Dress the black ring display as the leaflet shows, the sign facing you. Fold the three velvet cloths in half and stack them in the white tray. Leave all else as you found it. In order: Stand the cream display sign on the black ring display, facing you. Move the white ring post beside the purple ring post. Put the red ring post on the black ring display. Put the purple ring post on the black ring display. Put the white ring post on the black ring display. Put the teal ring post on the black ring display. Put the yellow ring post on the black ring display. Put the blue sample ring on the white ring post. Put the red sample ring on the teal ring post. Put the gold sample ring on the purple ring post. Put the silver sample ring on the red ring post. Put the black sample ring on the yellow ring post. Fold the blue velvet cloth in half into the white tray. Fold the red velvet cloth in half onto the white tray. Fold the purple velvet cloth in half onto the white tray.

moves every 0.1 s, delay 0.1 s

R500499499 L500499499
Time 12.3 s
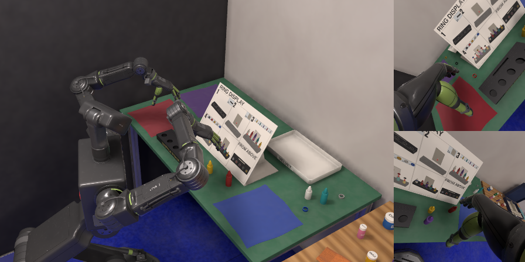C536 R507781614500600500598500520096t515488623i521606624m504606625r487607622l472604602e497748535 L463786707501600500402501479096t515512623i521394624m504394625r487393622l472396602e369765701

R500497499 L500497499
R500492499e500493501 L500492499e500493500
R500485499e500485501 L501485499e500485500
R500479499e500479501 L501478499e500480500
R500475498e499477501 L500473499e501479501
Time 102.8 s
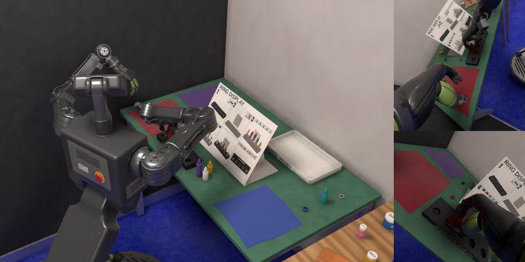C536 R469812680508599509572488569021t516529625i524565626m506565625r490541561l479540555e508749615 L416779720500600499402500522036t514478624i521428625m504427625r490462559l479462554e349771684

R500500499i500499500r500500502
R501501499m500501500
R501503499t500502499r500499502l500500501
R502503499
R501503499l500499501
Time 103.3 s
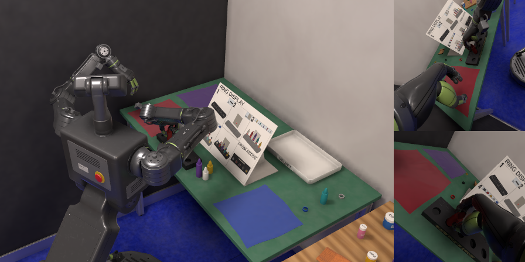C536 R469813680508599509572488569022t516529625i524566626m506566626r490541564l478540557e508749615 L416779720500600499402500522036t514478624i521428625m504427625r490462559l479462554e349771684

R501503499t500501500m500499500
R500503499t500502499
R500502499t500503499i499498499m500498499
R500501499r500500499
Rt500504499i499498499l501501499
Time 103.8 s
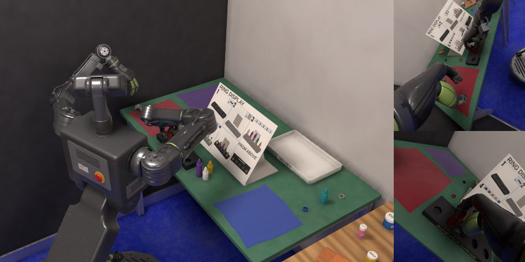C536 R469815680508599509571488569021t515529624i524565626m506565625r490540564l478539558e508751615 L416779720500600499402500522036t514478624i521428625m504427625r490462559l479462554e349771684

R501500498t500508498i499496499m500498499r500501498l501501498
Rt501511498i499495499m500496499r500500497l501501498
Rt501511498i499494499l500500498
R500499499r499500497l500500498
Rt501507498i500495499m500497499l500500498
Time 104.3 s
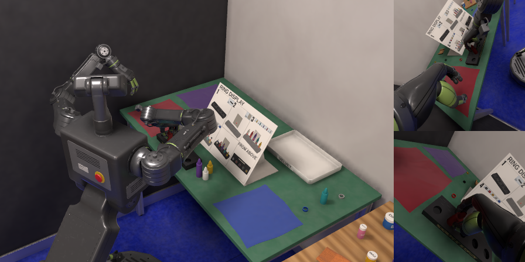C536 R469815680508599509571488569019t515530624i523565626m506565625r491540561l479540555e508751615 L416779720500600499402500522036t514478624i521428625m504427625r490462559l479462554e349771684

R500500499t501505499i500496499m500498500r500501498l500501498
R500502499t500503499i500497499m500499500
R500503499t500503499i499498499r500501500l501500500
R500503498t500502499r500500502l500499502
R500503498t501502500i500499500m500500499r500500503
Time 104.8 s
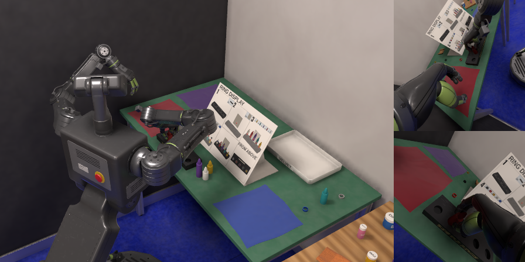C536 R469817680508599509572488569021t515529624i524565625m506565626r490541559l479541553e508752615 L416779720500600499402500522036t514478624i521428625m504427625r490462559l479462554e349771684

R500503499l500499502
Rt501505499i500498499m500499499
Ri499497499l501500500
Rt500504499m500499500r500500499
Rt500506499i499496499m500498500l500501499
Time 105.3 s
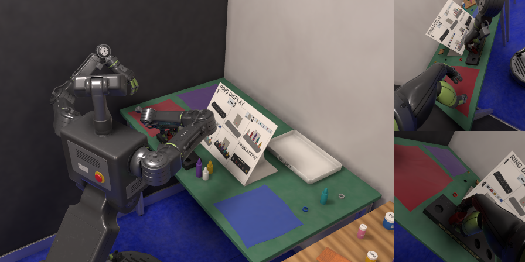C536 R469818680508599509571488569021t516530624i524566625m506565625r490541561l479540555e507752615 L416779720500600499402500522036t514478624i521428625m504427625r490462559l479462554e349771684

Rt500505499
R500499498t500502500i500499500m500499500
Rt500499500i500501500m500501500r500500501l500499501
R499499497t500496500i500503500m500504500
Rt500496500i500504500m500504500
hold
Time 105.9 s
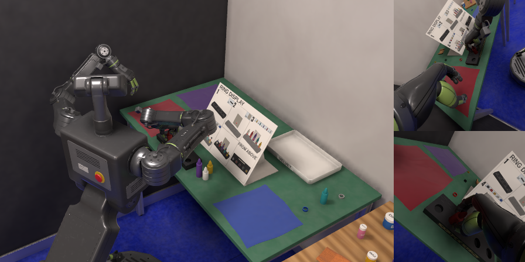C536 R469818680508599509572488569025t515527624i524568625m506567625r490541561l478539556e508752615 L416779720500600499402500522036t514478624i521428625m504427625r490462559l479462554e349771684

hold
hold
R500496499t500499500i500499500r500500501l501500501
R500493499r500500502l501500502
R500490498t500499500m500501500r500499503
R500488498t500499500r500500502l500500502
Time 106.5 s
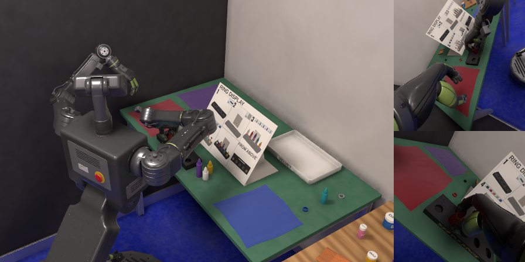C536 R469817680508599509571488569029t515525624i524569625m506569625r490541563l479539557e507752615 L416779720500600499402500522036t514478624i521428625m504427625r490462559l479462554e349771684

R499486497r500500502
R498484496r500500501l500500501
R497480496l500500501
R497477496i500501500
R498479496r500500501
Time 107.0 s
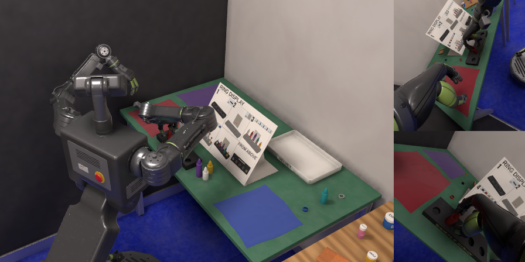C536 R468809679508599509572488569030t515524624i524569626m506570625r490541565l479539559e508747615 L416779720500600499402500522036t514478624i521428625m504427625r490462559l479462554e349771684

R499484497
R500491498
hold
hold
R504495491500501500500t500494500i500505500m500506500e505502497
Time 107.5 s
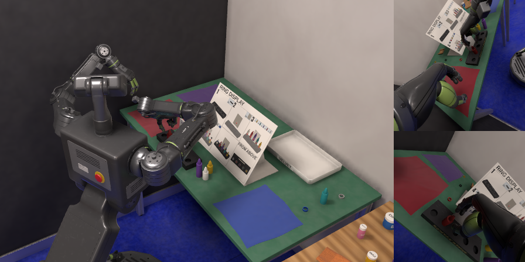C536 R467803678508599509572488569031t515524624i524570626m506570625r490541566l479539559e508744614 L416779720500600499402500522036t514478624i521428625m504427625r490462559l479462554e349771684

R507492482499503500500
R511489472499506500500m500504500
R515486465499507500500
R518487462499507500500e517487484
R521491463499507500500e518482481
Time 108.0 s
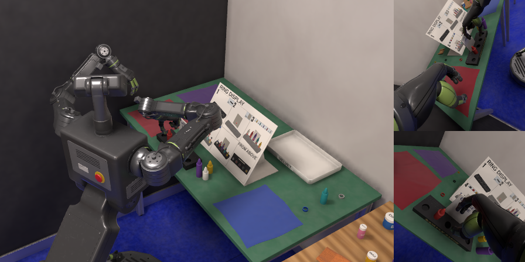C536 R471798668509599508576488564042t515519624i524575626m506575625r490541566l479539559e514742610 L416779720500600499402500522036t514478624i521428625m504427625r490462559l479462554e349771684

R524496465499508500500e517482480
R526500466500508499500e516478478
R528502466500507499500e513474476
R528502466500507499500e514480475
R529502466500508499500e514487475
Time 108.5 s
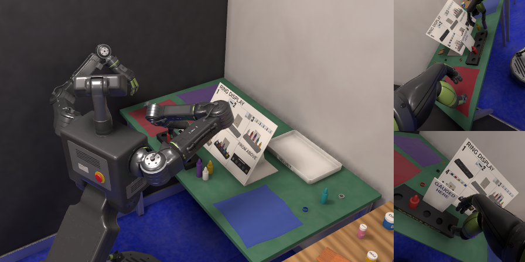C536 R484797649510599507584488553042t515518624i524575626m506575625r490541566l479539559e523731598 L416779720500600499402500522036t514478624i521428625m504427625r490462559l479462554e349771684

R529503466500508499500e514487473
R528503467500507499500e515490472
R527502468500507499500e516497472
R523502473500506499500e514501476
R516501481500504499500
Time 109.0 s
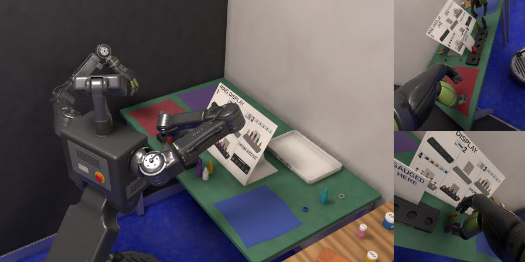C536 R499799632512599506590486541042t515518624i524575626m506575625r490541566l479539559e531725583 L416779720500600499402500522036t514478624i521428625m504427625r490462559l479462554e349771684

R508500490
R503499496499501500500
hold
R500499499500500500500
R500500499
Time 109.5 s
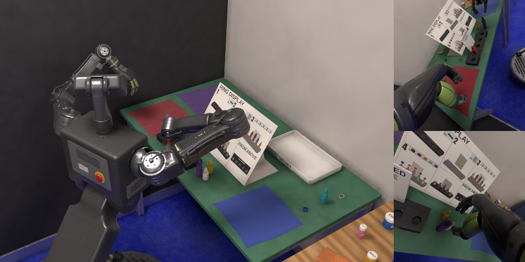C536 R504799627513599505592486537042t515518624i524575626m506575625r490541566l479539559e534726578 L416779720500600499402500522036t514478624i521428625m504427625r490462559l479462554e349771684

R500504498500497500500
R500509498501493499500
R500514498501489498500
R500517499501487498500
R500519498501487499500
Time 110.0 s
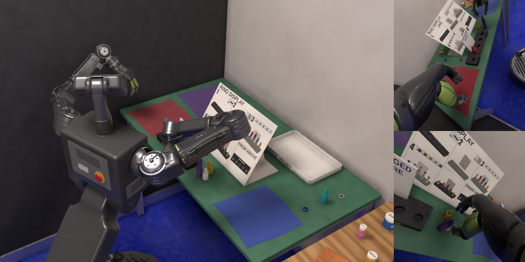C536 R504803627514599507588484545042t515518624i524575626m506575625r490541566l479539559e535728577 L416779720500600499402500522036t514478624i521428625m504427625r490462559l479462554e349771684

R500519498501490499500
R500519498501494500500
R500518499
R501515499
R500510499
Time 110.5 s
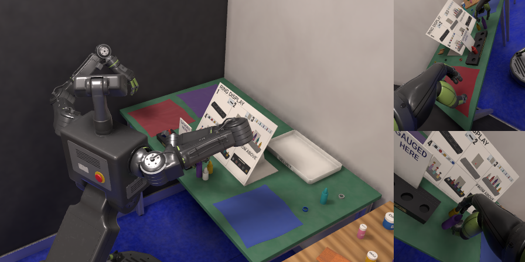C536 R504813627514599510580483558042t515518624i524575626m506575625r490541566l479539559e537735577 L416779720500600499402500522036t514478624i521428625m504427625r490462559l479462554e349771684

R500505499
hold
hold
hold
Rt500506500i500489500m500489500
hold
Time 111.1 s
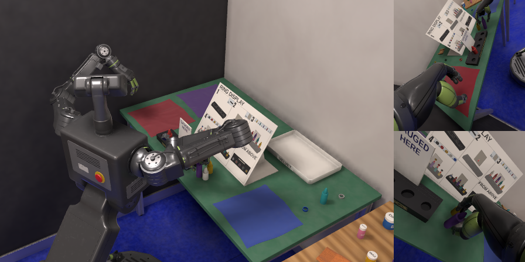C536 R504817627514599510580483558042t515518624i524575626m506575625r490541566l479539559e537737578 L416779720500600499402500522036t514478624i521428625m504427625r490462559l479462554e349771684

Rt500506500i500494500m500495500
Rt500505500i500497500m500497500
Rt500504500
Rt500501500m500499500
Rt500505499i499495499m500497499r500500499l500500499
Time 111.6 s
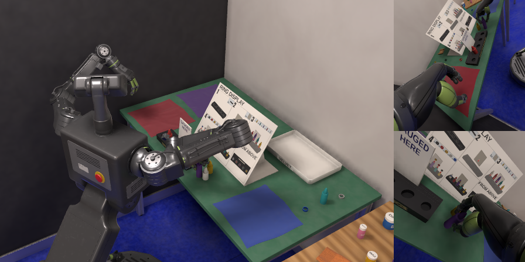C536 R504817627514599510580483558023t515527625i524565626m506565626r490541566l479539559e537737578 L416779720500600499402500522036t514478624i521428625m504427625r490462559l479462554e349771684

Rt501510497i499493498m500495498r500500497l500500497
Rt501507498i499495498m500496498l501500497
Ri500496499m500497499r499500497
Rt501505499r499500497l501501498
Rt501508499l500500498
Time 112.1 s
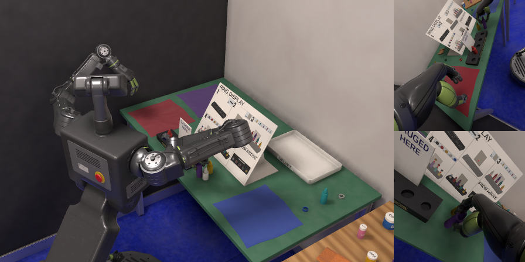C536 R504817627514599510580483558020t515527624i524563625m507563625r490541563l479539556e537737578 L416779720500600499402500522036t514478624i521428625m504427625r490462559l479462554e349771684

Ri499496499r500500497l500500498
R500498499t500506499i499497499l500501498
R500495499t500504499m500498500r500501498
R500492499t500503499i499498499m500499500r500501500l500501500
R500487498i500498500r500501501l500500501
R500483498t500503500r500500502l501499502
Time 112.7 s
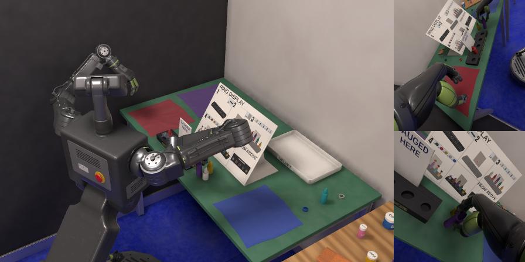C536 R504815627514599510580483558021t515527624i524563625m507563625r490541559l478541553e537736577 L416779720500600499402500522036t514478624i521428625m504427625r490462559l479462554e349771684

R501480498t500502500i500498500r500499502l501499503
R501481499r500499503
R500485499i499499500l500500502
R500490499m499500500r500500502
Rl500500501
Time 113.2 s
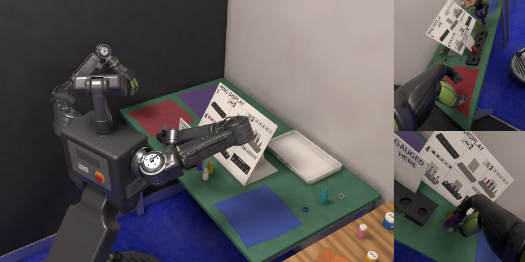C536 R504806627514599510580483558022t515526625i524563626m507563625r490540563l479540557e537730573 L416779720500600499402500522036t514478624i521428625m504427625r490462559l479462554e349771684

Rt500502499
Rr500500501l500500501
hold
R497499502
R493498507500501500500m501500500
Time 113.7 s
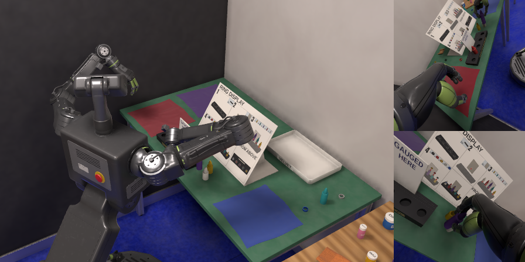C536 R504805627514599510580483558022t515526624i523563626m506563625r490540565l478540558e537730573 L416779720500600499402500522036t514478624i521428625m504427625r490462559l479462554e349771684

R488497514500503501500
R482497520500504501500e485496531
R479497524500504502500e480496534
R478497525500503502500
R478497525501502501500
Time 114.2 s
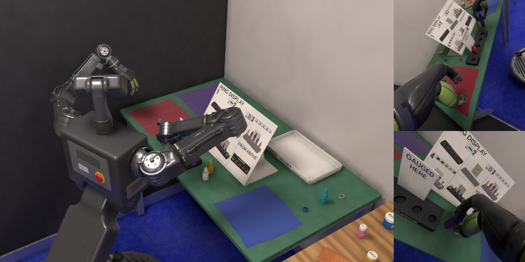C536 R496804636513599509583484554022t515526624i523563626m507564625r490540565l478540558e531729586 L416779720500600499402500522036t514478624i521428625m504427625r490462559l479462554e349771684

R478498525
R479498525
R479499525
R480499526
R482499527
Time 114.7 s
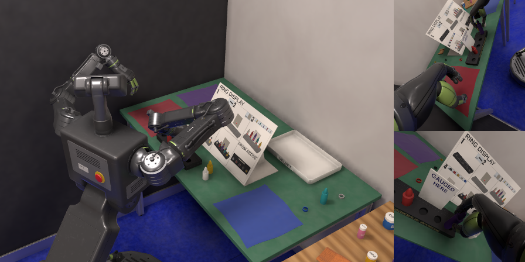C536 R485804650512599509584485552022t515526624i523563626m507564626r490540565l478540558e520730600 L416779720500600499402500522036t514478624i521428625m504427625r490462559l479462554e349771684

R484499527
R486500526
R490502523
R494504519
R498505513
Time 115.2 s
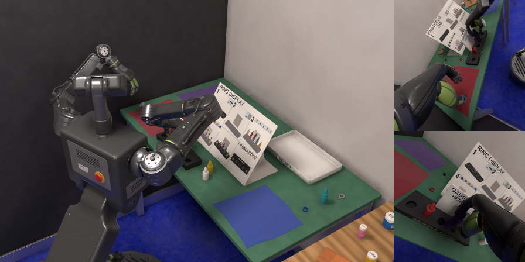C536 R477805665512599509584485552022t515526624i523563626m507564626r490540565l478540558e510732610 L416779720500600499402500522036t514478624i521428625m504427625r490462559l479462554e349771684

R500505506
R502503501
R501501499
hold
hold
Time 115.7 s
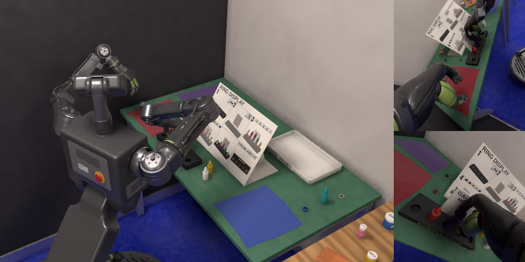C536 R476807669512599510584485552022t515526624i523563626m507564626r490540565l478540558e508734612 L416779720500600499402500522036t514478624i521428625m504427625r490462559l479462554e349771684

hold
R501500499
R502501499
R502502499
R502503500
R502504500
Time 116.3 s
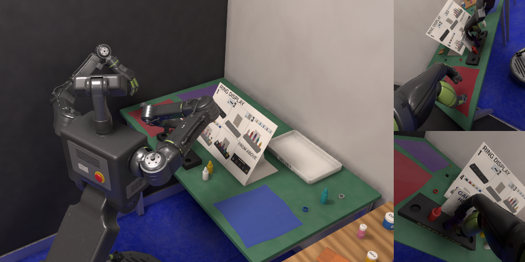C536 R477808669512599510584485552022t515526624i523563626m507564626r490540565l478540558e509735612 L416779720500600499402500522036t514478624i521428625m504427625r490462559l479462554e349771684

R501504499
R500503498
R500502499
R500501499
R500501499
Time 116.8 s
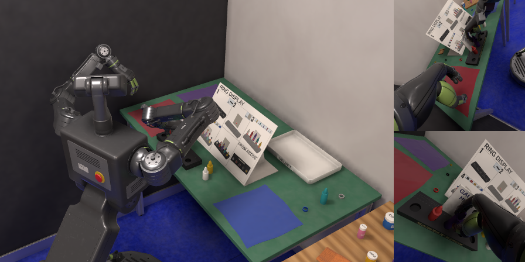C536 R477810669512599510584485552022t515526624i523563626m507564626r490540565l478540558e509736612 L416779720500600499402500522036t514478624i521428625m504427625r490462559l479462554e349771684

hold
hold
hold
R500500498
R500502498
R500503499
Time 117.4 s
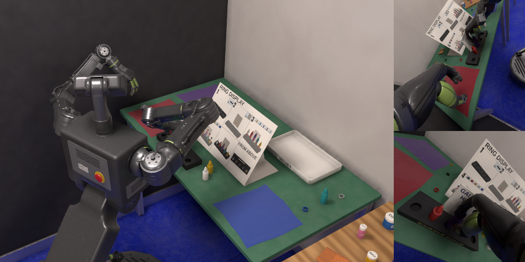C536 R477811669512599510584485552022t515526624i523563626m507564626r490540565l478540558e508737612 L416779720500600499402500522036t514478624i521428625m504427625r490462559l479462554e349771684

R501503499
R501503498
R500503498
hold
Rt501502500m500499499
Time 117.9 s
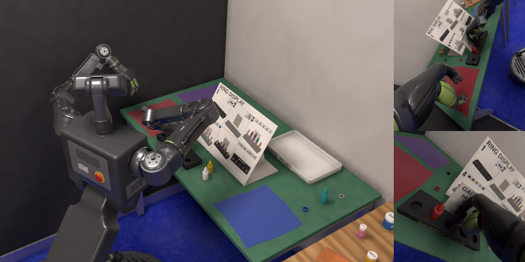C536 R477813669512599510584485552022t515526624i523563626m507564626r490540565l478540558e508738613 L416779720500600499402500522036t514478624i521428625m504427625r490462559l479462554e349771684

R501500499i500498499
Rr500500499
Rt500502500
R500499498t500501500i500500501r500500499
Rt500499500i500502501m500501501r500500501
R499499498t500497500i500504500m500504500r500500501
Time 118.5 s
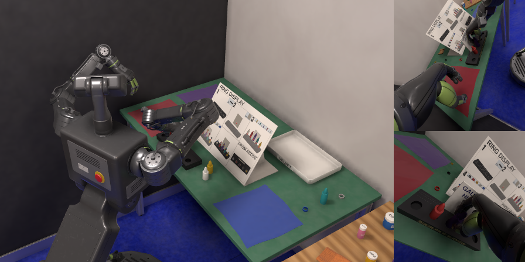C536 R477814669512599510584485552022t515526625i524563626m507563625r490540564l478540558e508738613 L416779720500600499402500522036t514478624i521428625m504427625r490462559l479462554e349771684

Rt500495500i500505500m500505500
R499498498t500498500i500507500m500505500
Rt500500499i500504499r500500501l500500501
Rt500502500i500502499
Rt500501500
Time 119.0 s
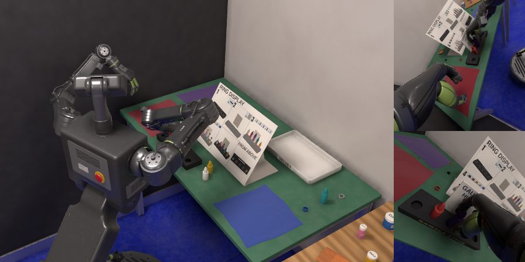C536 R477813669512599510584485552032t515523624i524570626m507569625r490540565l478540559e508738613 L416779720500600499402500522036t514478624i521428625m504427625r490462559l479462554e349771684

hold
Ri500499500l501499500
hold
R500497499
R500494499
R500491499
R500488498
R499486497
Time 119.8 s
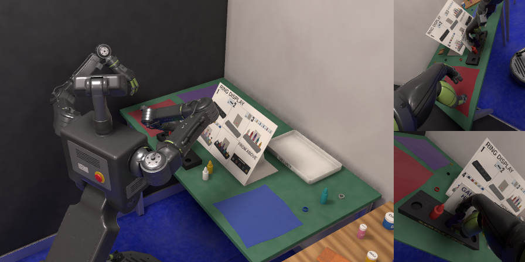C536 R476811669512599510584485552031t515523624i524569625m507569625r490540566l479539559e508737613 L416779720500600499402500522036t514478624i521428625m504427625r490462559l479462554e349771684

R497484497
R496480496
R496477496
R498479497
R499484498
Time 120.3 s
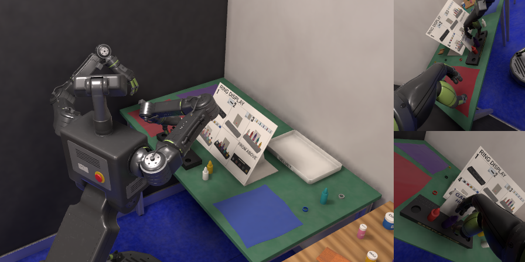C536 R475802668512599510584484552031t515523624i524569625m507569625r490540566l479539559e508731611 L416779720500600499402500522036t514478624i521428625m504427625r490462559l479462554e349771684

R500491498499500500500
hold
hold
hold
R503498491500501500500t500493500i500508500m500508500
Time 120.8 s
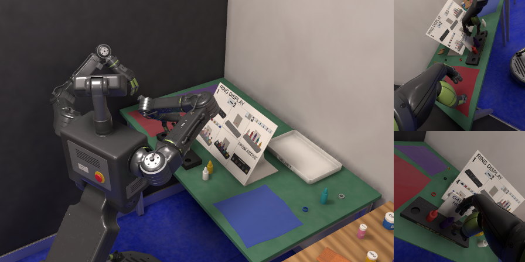C536 R475798668512599509584485552031t515523624i524569625m507569625r490540566l479539559e508729610 L416779720500600499402500522036t514478624i521428625m504427625r490462559l479462554e349771684

R507497482
R511495472499502501500
R514495466498503502500
R517497464498504501500
R520500464498504501500
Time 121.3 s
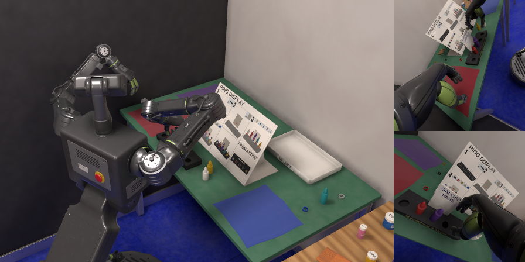C536 R479797655511599507586487550046t515517624i524577625m507577625r490540566l479539559e514727605 L416779720500600499402500522036t514478624i521428625m504427625r490462559l479462554e349771684

R523502466499505501500
R525503468499506501500
R526506470499506501500
R527508472499505501500
R528510473499505501500
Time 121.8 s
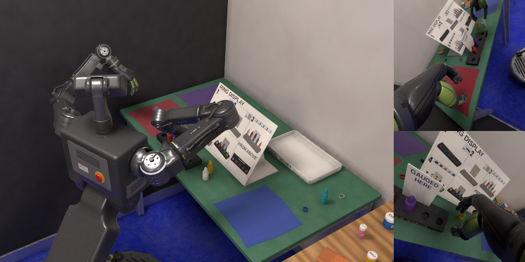C536 R492799638509599504591490541046t515517624i524577625m507577625r490540566l479539559e526727592 L416779720500600499402500522036t514478624i521428625m504427625r490462559l479462554e349771684

R529511474500505500500
R529513475500505500500
R528513476499505500500
R523510480499505500500
R517506485
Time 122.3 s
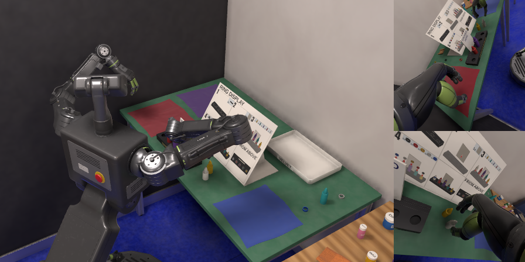C536 R507806625509600503594491533046t515517624i524577625m507577625r490540566l479539559e536732576 L416779720500600499402500522036t514478624i521428625m504427625r490462559l479462554e349771684

R509503491500502500500
hold
R500499499500500500500
hold
R500500499
R500504499
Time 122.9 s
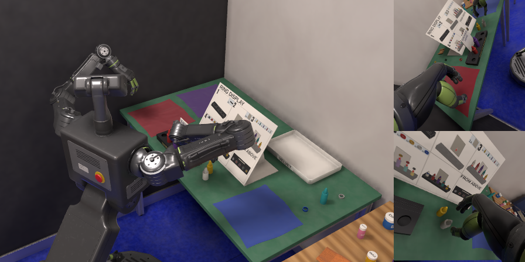C536 R510807622508600502595491531046t515517624i524577625m507577625r490540566l479539559e539734571 L416779720500600499402500522036t514478624i521428625m504427625r490462559l479462554e349771684

R500509499
R501514499
R501518499e500508506
R500519499
R500518499
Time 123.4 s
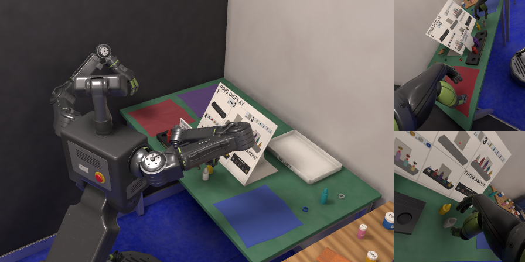C536 R511814623508600502595491531046t515517624i524577625m507577625r490540566l479539559e539737573 L416779720500600499402500522036t514478624i521428625m504427625r490462559l479462554e349771684

R500516498
R500515498
R500512499
R500509499
hold
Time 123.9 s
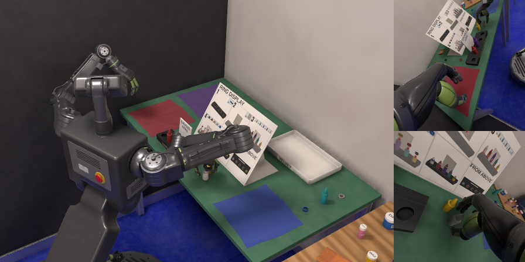C536 R511823622509600502595491531046t515517624i524577625m507577625r490540566l479539559e539742576 L416779720500600499402500522036t514478624i521428625m504427625r490462559l479462554e349771684

hold
R500499499
hold
Rt500507500i500494500m500494500
Rt500513500i500488500m500488500
Ri500488500m500488500
Rt500504499i500498499m499498499
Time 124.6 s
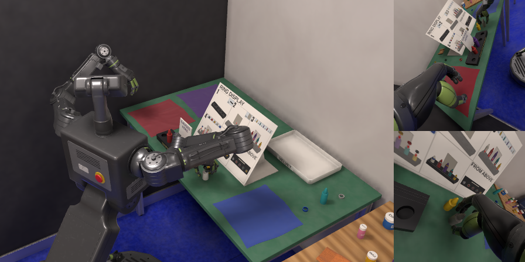C536 R510823622509600502595491531034t515523624i524571625m507571625r490540566l479539559e539743576 L416779720500600499402500522036t514478624i521428625m504427625r490462559l479462554e349771684

Rt500502500i500497500m500497500
Rt500503499m500498499
Rt501509498i499494499m500494499r500500498l500501498
Rt501513496i499493498m499494498r500500497l501500497
Rr500500497l501500497
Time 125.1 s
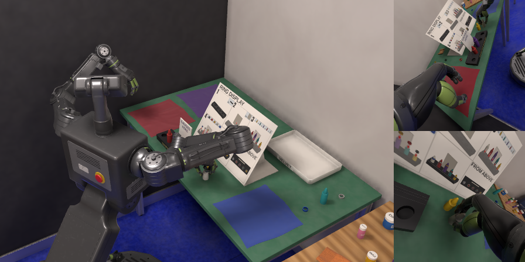C536 R510823622509600502595491531021t515529624i524565625m507565625r490540565l479539559e539743576 L416779720500600499402500522036t514478624i521428625m504427625r490462559l479462554e349771684

Ri499493498m500494498r500500497l501500497
Rt501511497r500500497
Rr500500497l500500498
Rt501511497i499494498m500495498r500500497l500500498
Rt501510498m500496499l500500498
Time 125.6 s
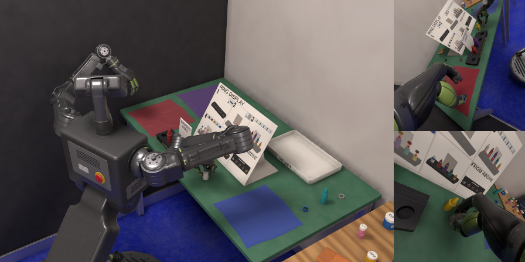C536 R510823622509600502595491531019t515530624i524564625m506564625r491540560l479539554e539743576 L416779720500600499402500522036t514478624i521428625m504427625r490462559l479462554e349771684

R500497499t501509498i499495499r500501498l500501498
R500494499
R500489499t501508498i499496499m500497499r499501499
R501485498t500507498i500496499r499501499l500501499
R501482498t500505499i500497499m500498499
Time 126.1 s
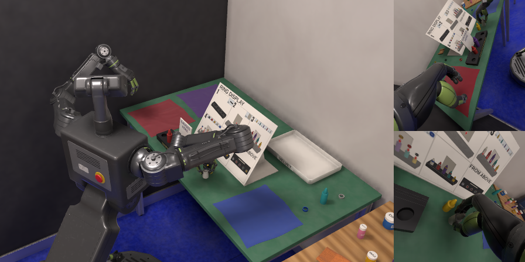C536 R510820622509600502595491531020t515530624i523564625m506564625r490541557l479540552e539742576 L416779720500600499402500522036t514478624i521428625m504427625r490462559l479462554e349771684

R500480499r500502499
R500483499t500504499r500501500l500500501
R500487499t500505499
R500493498r500500501
Rt500507498
